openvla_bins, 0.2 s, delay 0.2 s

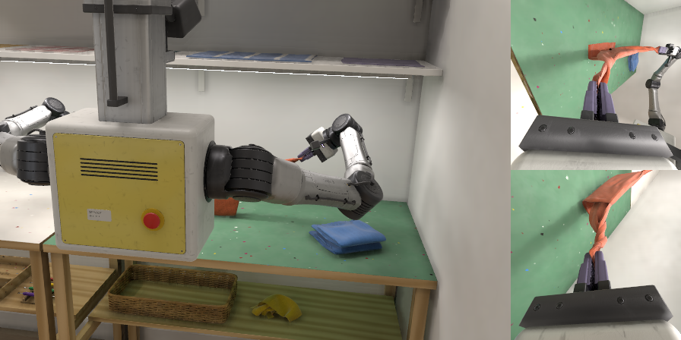R 158 -46 1675, -74 47 48, -57 -82 -6, 3. L -557 -96 1770, 77 58 27, 62 -58 -53, 4. Base. Camera 1456, 3 -96 -29

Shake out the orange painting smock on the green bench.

122 168 105 122 134 121 0 122 168 106 124 123 137 16 128 128 128
